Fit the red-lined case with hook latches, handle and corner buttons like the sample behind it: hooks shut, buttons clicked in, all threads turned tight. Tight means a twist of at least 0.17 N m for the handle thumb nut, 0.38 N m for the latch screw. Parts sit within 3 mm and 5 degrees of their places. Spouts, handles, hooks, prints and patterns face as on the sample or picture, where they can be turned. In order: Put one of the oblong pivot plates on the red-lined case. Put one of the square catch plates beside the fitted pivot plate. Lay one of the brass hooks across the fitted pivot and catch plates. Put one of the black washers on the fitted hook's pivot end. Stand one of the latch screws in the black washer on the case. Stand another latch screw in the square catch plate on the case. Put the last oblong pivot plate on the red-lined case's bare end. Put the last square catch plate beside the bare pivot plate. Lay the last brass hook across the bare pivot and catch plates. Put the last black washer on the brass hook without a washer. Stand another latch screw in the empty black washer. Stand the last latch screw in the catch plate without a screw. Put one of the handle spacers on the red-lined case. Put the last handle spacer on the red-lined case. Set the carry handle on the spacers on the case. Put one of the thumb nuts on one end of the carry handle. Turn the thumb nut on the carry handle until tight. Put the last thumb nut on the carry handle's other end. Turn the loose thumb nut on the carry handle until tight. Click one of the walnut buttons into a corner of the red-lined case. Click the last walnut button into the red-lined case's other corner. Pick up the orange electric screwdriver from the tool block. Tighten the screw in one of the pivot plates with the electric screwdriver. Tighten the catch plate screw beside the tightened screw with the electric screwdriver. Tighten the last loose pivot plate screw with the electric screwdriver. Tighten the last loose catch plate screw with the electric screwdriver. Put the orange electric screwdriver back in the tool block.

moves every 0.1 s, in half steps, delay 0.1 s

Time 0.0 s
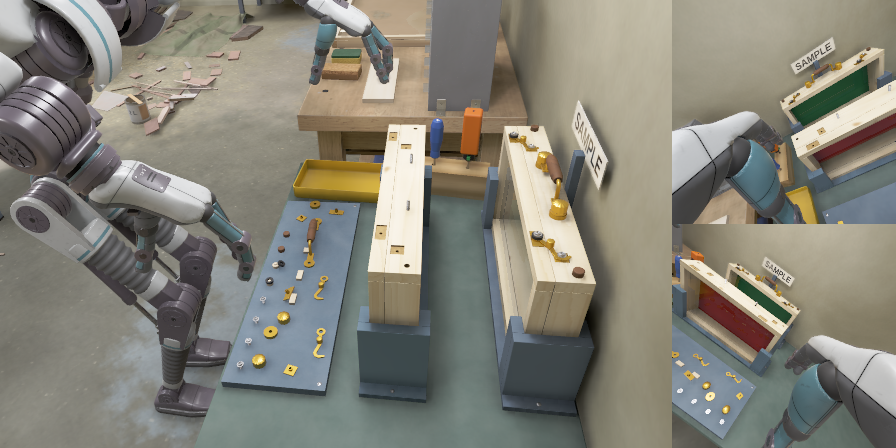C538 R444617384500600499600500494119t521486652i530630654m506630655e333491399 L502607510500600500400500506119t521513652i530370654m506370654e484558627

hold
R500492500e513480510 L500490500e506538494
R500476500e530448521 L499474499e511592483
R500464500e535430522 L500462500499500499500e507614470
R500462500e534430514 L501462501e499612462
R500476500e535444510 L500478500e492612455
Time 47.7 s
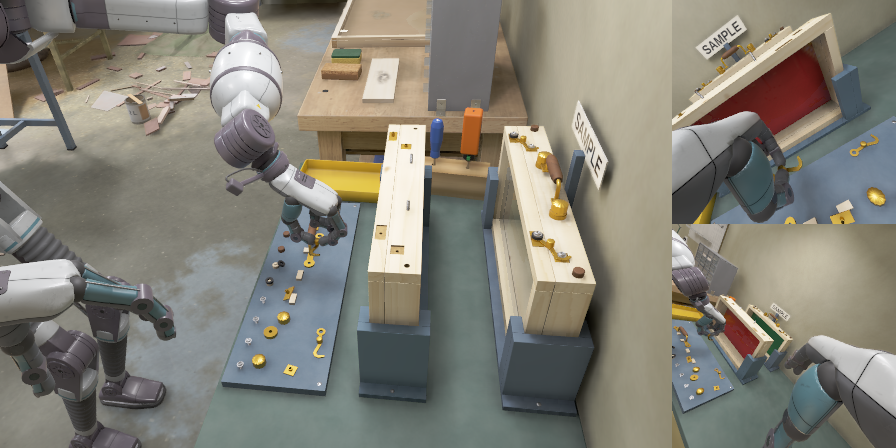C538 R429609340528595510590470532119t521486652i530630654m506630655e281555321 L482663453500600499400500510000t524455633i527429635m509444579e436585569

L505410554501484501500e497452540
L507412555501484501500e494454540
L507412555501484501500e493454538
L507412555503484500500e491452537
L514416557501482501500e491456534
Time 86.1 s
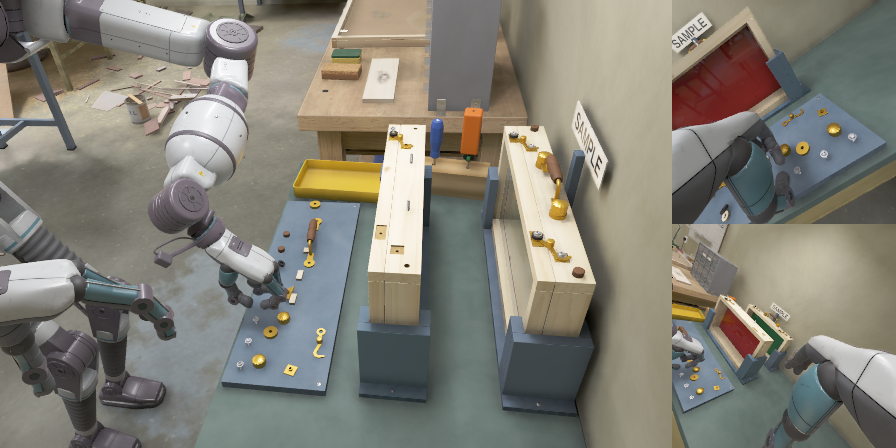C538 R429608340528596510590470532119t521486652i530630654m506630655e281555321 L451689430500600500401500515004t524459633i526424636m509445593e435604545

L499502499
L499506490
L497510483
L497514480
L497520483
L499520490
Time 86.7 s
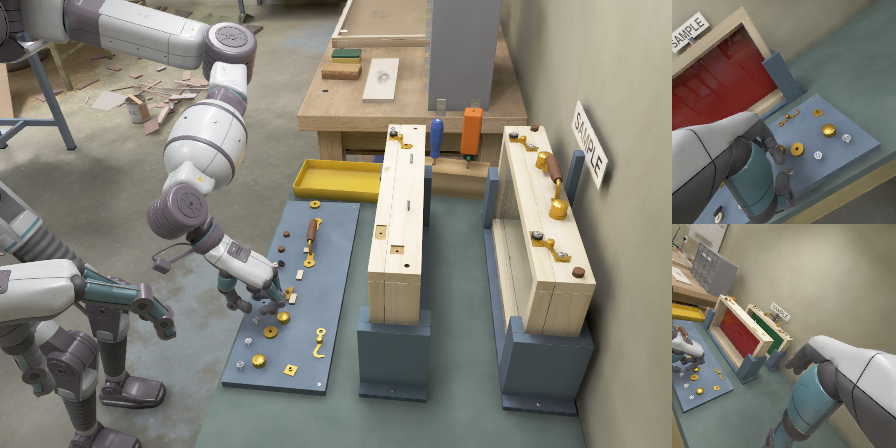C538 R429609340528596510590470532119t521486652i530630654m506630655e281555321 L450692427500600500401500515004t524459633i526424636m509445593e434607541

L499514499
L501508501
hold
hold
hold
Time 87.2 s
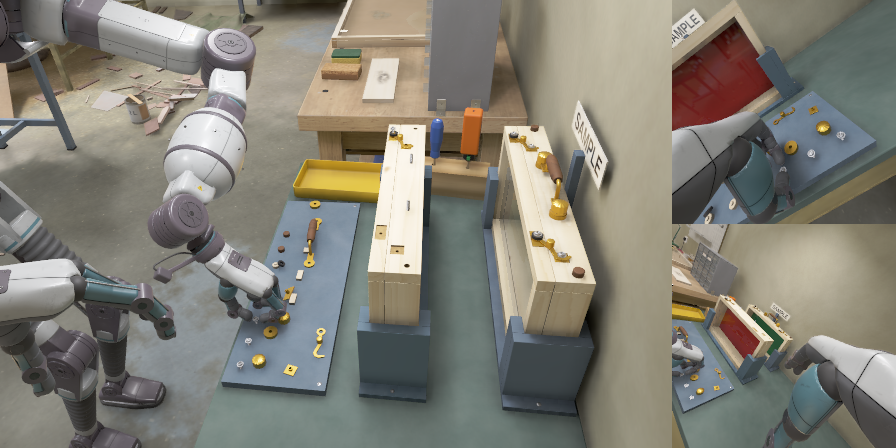C538 R429609340528596510590470532119t521486652i530630654m506630655e281555321 L450694426500600500401500515003t524459633i527424636m509445593e433608541

Lt500497500i501504500
Lt500495500i501505500
Li501505500
Lt500496500i500505500
Lt500502500i500501500
Lt500500499i500502499m500500499
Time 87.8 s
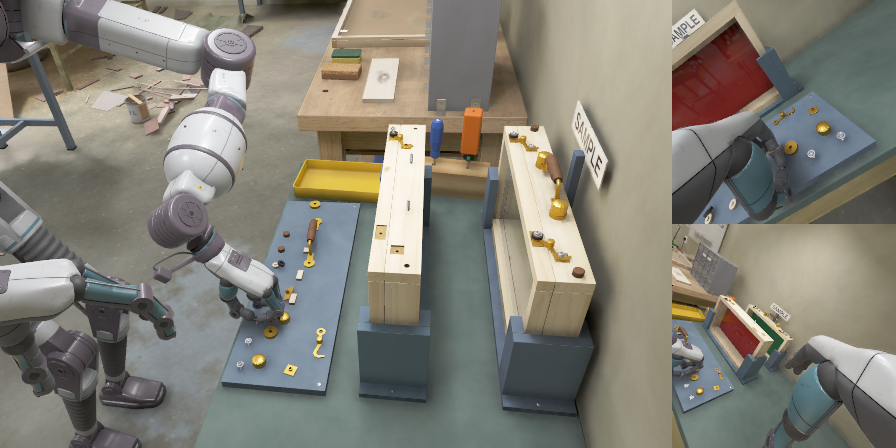C538 R429609340528596510590470532119t521486652i530630654m506630655e281555321 L450694426500600500401500515000t524455633i527430636m509445593e433608541

Lt500499498i500502498m500501496
Lt500497499i500503499
Li500502499m500500496
Lm500500496
Lm500500496
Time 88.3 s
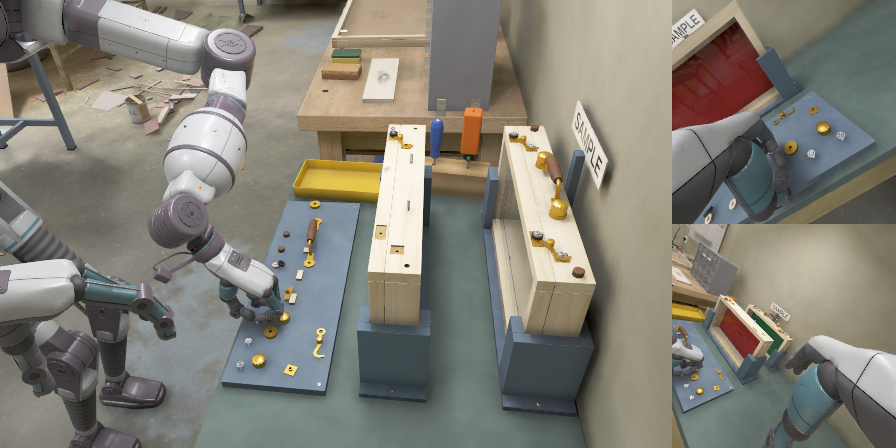C538 R429609340528596510590470532119t521486652i530630654m506630655e281555321 L450694426500600500401500515000t524454632i527432635m509446587e433608541

Lm500500496
Lt500498500m500499497
Li500502500
hold
hold
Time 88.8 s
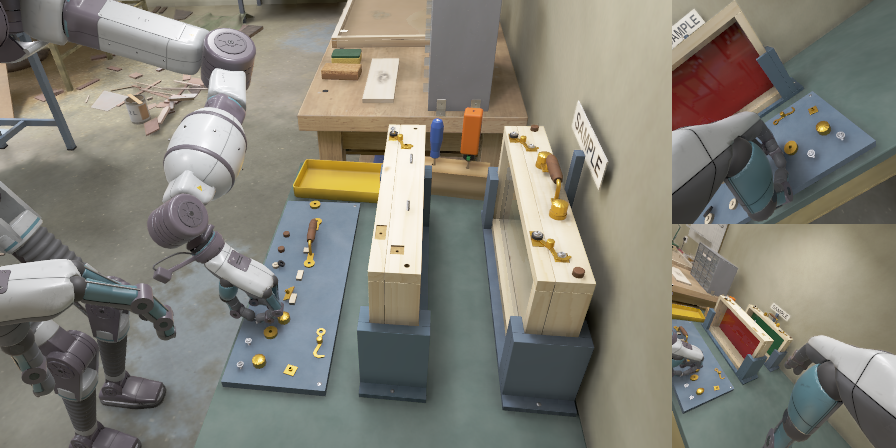C538 R429609340528596510590470532119t521486652i530630654m506630655e281555321 L450694426500600500401500515000t524453633i527432635m509445583e433608541

hold
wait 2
L500498500
L500494500
L500490500e503488500
L501488501
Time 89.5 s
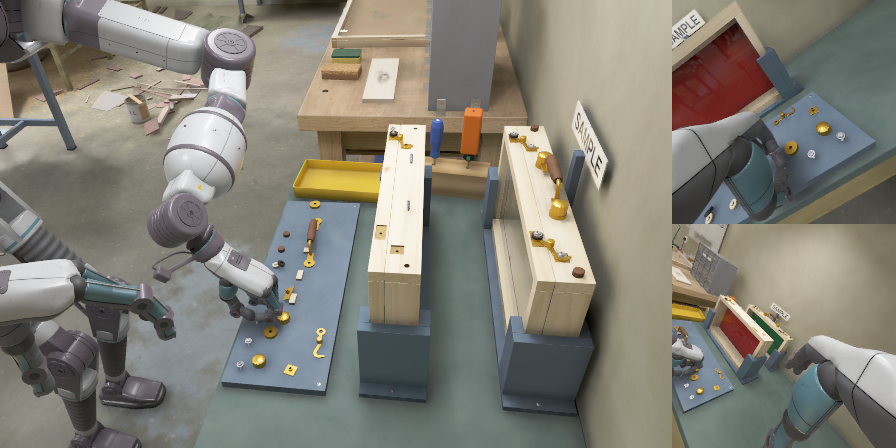C538 R430609340528596510590470532119t521486652i530630654m506630655e281555321 L450693426500600500401500515000t524453633i527432636m509445583e434607541

L500486500t501497499i501503499
L500486500
L500478500
L500468500
L500448500e510470504
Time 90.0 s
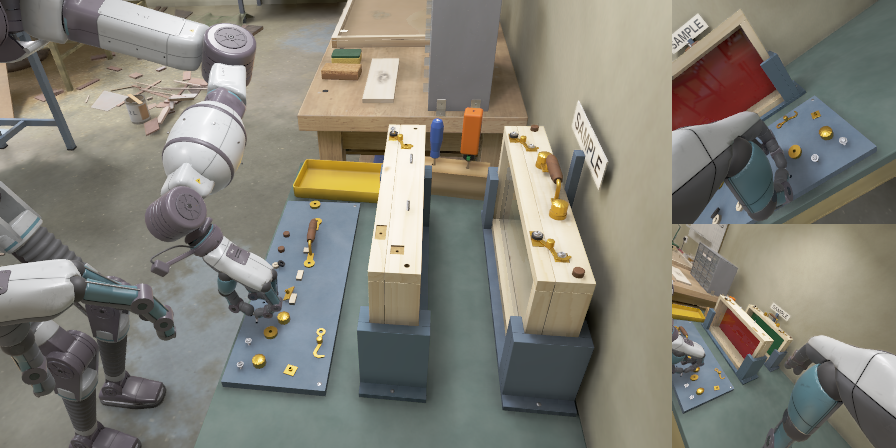C538 R430609340528596510590470532119t521486652i530630654m506630655e281555321 L450688426500600500401500515000t524453633i528432636m509445583e434605542

L501426501e515456507
L503410511e515448519
L503404525e514446531
L508404543e511444548
L508412557e508448559
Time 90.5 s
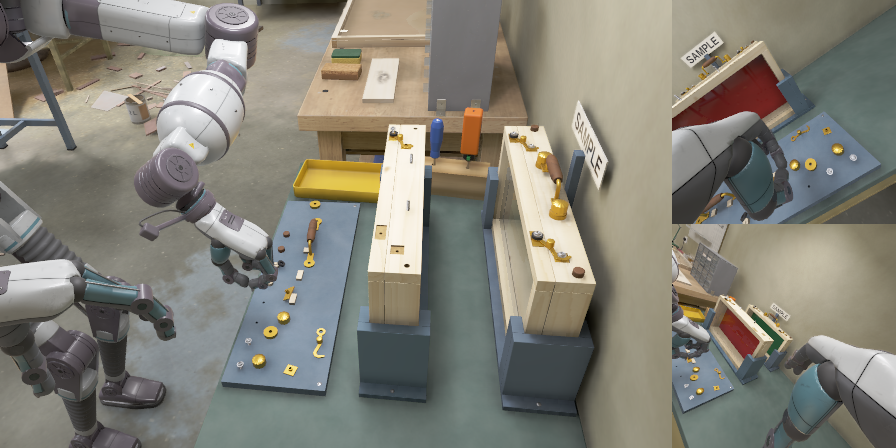C538 R429609340528595510590470532119t521486652i530630654m506630655e281555321 L451667430500600500401500515000t524452633i528433635m509445583e438591549

L512416567e504448569
L512420569e499450574
L512420569e495450572
L512420569e492450575
L514420571e488450573
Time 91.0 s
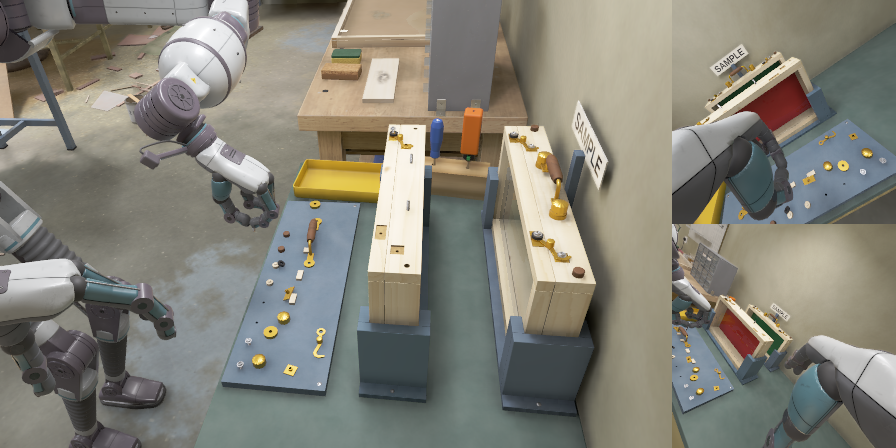C538 R429609340528595510590470532119t521486652i530630654m506630655e281555321 L454642450500600499401500515000t524452633i528433635m509445583e437578569

L514420571e485450573
L518420569e481452572
L523424570e477456571
L543432564e475462566
L563446559m500500501e477470556
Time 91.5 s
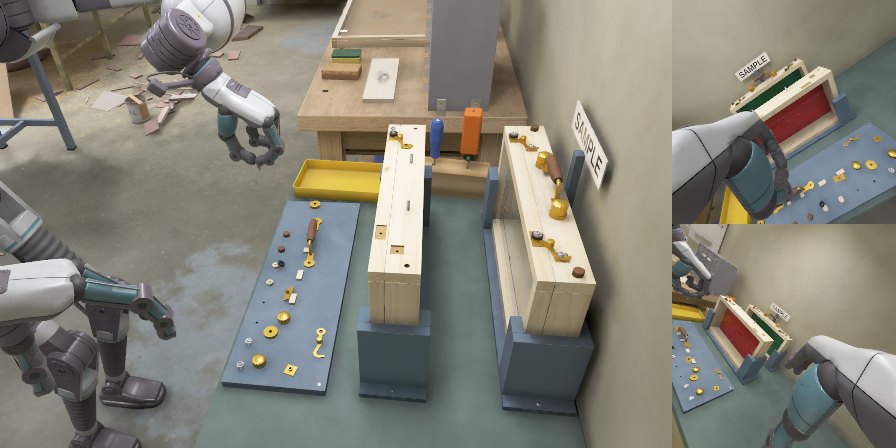C538 R429608340528595510590470532119t521486652i530630654m506630655e281555321 L460622468500600500401500515000t524452633i528433635m509445583e432566588

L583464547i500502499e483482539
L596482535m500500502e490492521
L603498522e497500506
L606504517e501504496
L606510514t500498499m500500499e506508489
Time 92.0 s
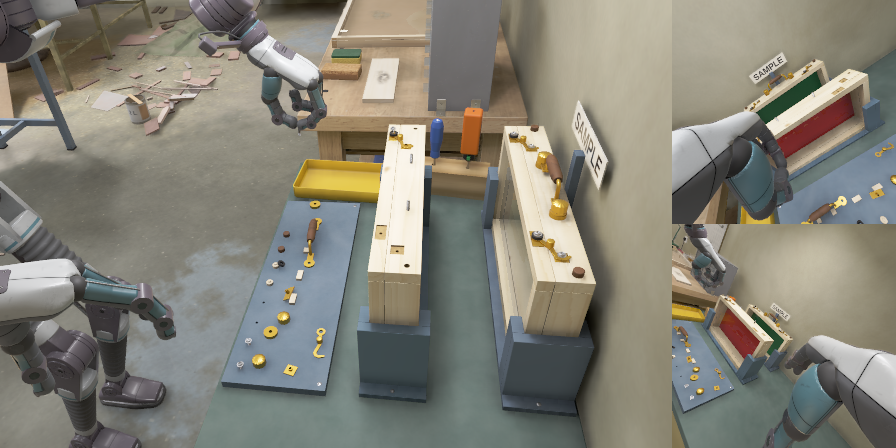C538 R429608340528596510590470532119t521486652i530630654m506630655e281555321 L482617477499600500401499515000t524452633i528433635m509445585e429564593

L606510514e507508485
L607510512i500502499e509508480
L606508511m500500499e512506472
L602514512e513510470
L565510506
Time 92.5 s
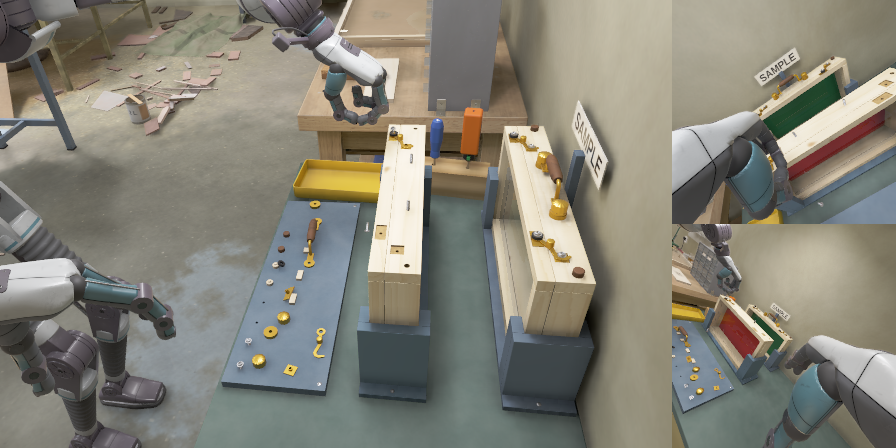C538 R429609340528596510590470532119t521486652i530630654m506630655e281555321 L513619481499600500401499515000t524451632i528434635m509445583e432565587

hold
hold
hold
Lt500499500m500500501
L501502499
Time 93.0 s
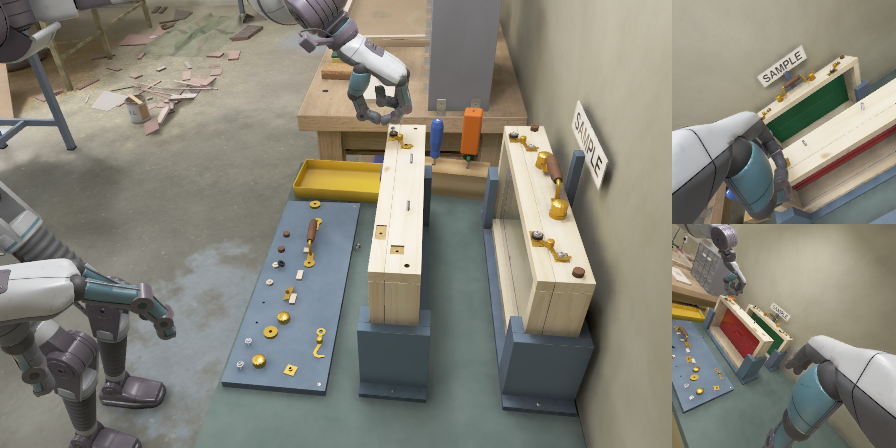C538 R429608340528595510590470532119t521486652i530630654m506630655e281555321 L516620482500600500401500515000t524451632i528434635m509445583e433566586

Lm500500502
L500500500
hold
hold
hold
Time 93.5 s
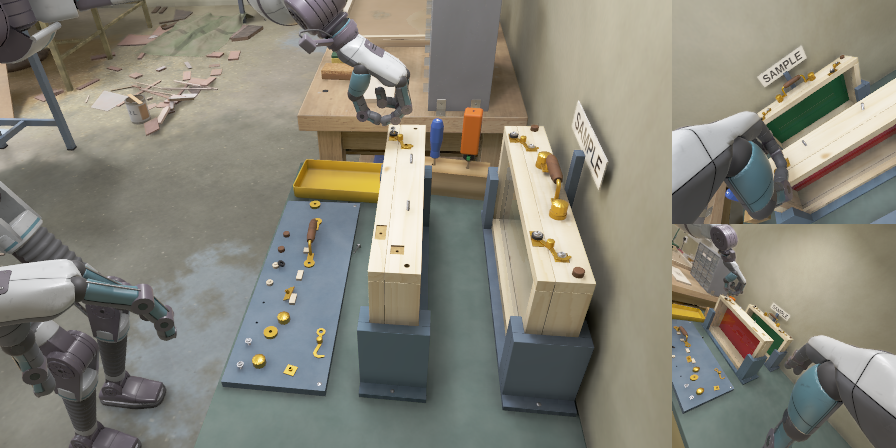C538 R429609340528596510590470532119t521486652i530630654m506630655e281555321 L516620482500600500401500515000t524452633i528434635m509445585e433566586

Lt500500501i500499502
Lt500506507i497488512m500501501
Lt498527519i494465520m500500503
Lt496548520i494447516m500500506
Lt498549512i497454505m500500507
